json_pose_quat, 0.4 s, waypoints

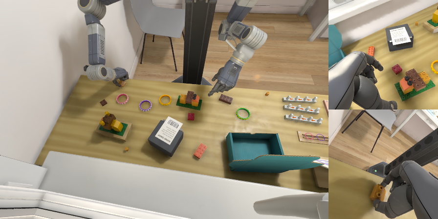R 311 -404 781, 0 0 -100, -97 25 0, 15, tips 15 25 124, 16 67 125, 7 44 72, -10 40 63, -21 40 57. L 390 87 913, -7 -40 -92, -99 17 0, 48, tips 15 -4 124, 15 -90 126, 6 -44 74, -10 -40 66, -21 -39 60. Base. Camera 869 -10 1521, -48 -14 -87, -16 98 -7
{"right": {"position": [0.311, -0.404, 0.781], "rotation": [0.002, 0.613, -0.790, -0.001], "gripper": 0.015, "thumb": [0.015, 0.025, 0.124], "index": [0.016, 0.067, 0.125], "middle": [0.007, 0.044, 0.072], "ring": [-0.010, 0.040, 0.063], "little": [-0.021, 0.040, 0.057]}, "left": {"position": [0.390, 0.087, 0.913], "rotation": [0.156, 0.631, -0.748, 0.133], "gripper": 0.048, "thumb": [0.015, -0.004, 0.124], "index": [0.015, -0.090, 0.126], "middle": [0.006, -0.044, 0.074], "ring": [-0.010, -0.040, 0.066], "little": [-0.021, -0.039, 0.060]}, "base": [0.000, 0.000, 0.000]}

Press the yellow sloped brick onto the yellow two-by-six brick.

{"right": {"position": [0.313, -0.398, 0.798], "rotation": [0.001, 0.609, -0.793, 0.003], "gripper": 0.000, "thumb": [0.016, 0.038, 0.121], "index": [0.017, 0.054, 0.121], "middle": [0.007, 0.044, 0.067], "ring": [-0.010, 0.040, 0.059], "little": [-0.021, 0.040, 0.053]}, "left": {"thumb": [0.015, -0.003, 0.124], "little": [-0.021, -0.039, 0.059]}}
